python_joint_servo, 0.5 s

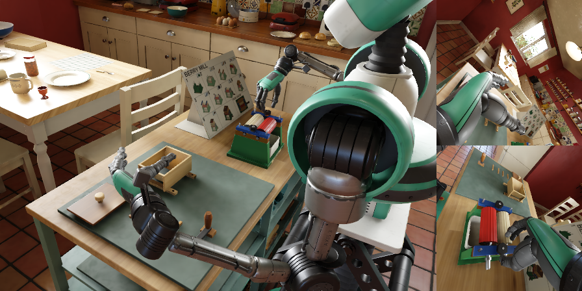R joints 9 60 8 88 93 -88 -68, 421 -433 173, 0 -1 -100, 42 91 -1, 41, tips 15 19 124, 24 75 125, 7 75 125, -10 41 66, -21 39 60. L joints -2 0 42 125 86 -77 39, 410 279 322, 31 -95 8, -95 -30 12, 96, tips 15 12 123, 21 -106 124, 4 -106 125, -13 -107 122, -28 -104 102. Torso joints 316. Base. Camera -33 735 738, 42 -74 -52, -85 -52 5
right.servo_j([0.165, 1.043, 0.132, 1.535, 1.624, -1.543, -1.187])
right.gripper.move(0.041)
right.move_thumb(0.015, 0.019, 0.124)
right.move_index(0.024, 0.075, 0.125)
right.move_middle(0.007, 0.075, 0.125)
right.move_ring(-0.010, 0.041, 0.066)
right.move_little(-0.021, 0.039, 0.060)
left.servo_j([-0.041, -0.004, 0.726, 2.177, 1.495, -1.341, 0.686])
left.gripper.move(0.096)
left.move_thumb(0.015, 0.012, 0.123)
left.move_index(0.021, -0.106, 0.124)
left.move_middle(0.004, -0.106, 0.125)
left.move_ring(-0.013, -0.107, 0.122)
left.move_little(-0.028, -0.104, 0.102)
torso.move(0.316)
base.move(0.000, 0.000, 0.000)

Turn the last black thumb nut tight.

right.servo_j([0.218, 0.891, 0.229, 1.532, 1.464, -1.685, -1.186])
left.servo_j([-0.042, -0.005, 0.726, 2.175, 1.496, -1.341, 0.683])
